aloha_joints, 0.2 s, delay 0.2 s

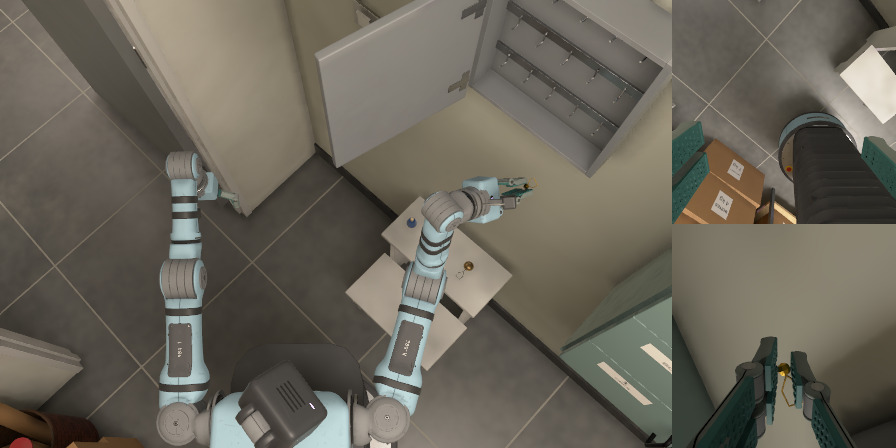R joints 89 17 78 -39 -112 -132, 491 -495 1242, 41 -75 -52, 84 10 53, 11. L joints 101 0 11 0 -112 0, 553 211 1030, 0 0 -100, 0 -100 0, 120. Torso joints 242. Camera -17 -203 2444, 34 7 -94, 0 -100 -7
[1.769, -0.001, 0.190, 0.000, -1.962, 0.001, 1.00, 1.557, 0.304, 1.366, -0.688, -1.954, -2.305, 0.09, 0.242]

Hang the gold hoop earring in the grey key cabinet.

[1.769, -0.001, 0.191, 0.000, -1.961, 0.001, 1.00, 1.736, 0.329, 1.379, -0.658, -1.877, -2.704, 0.08, 0.242]
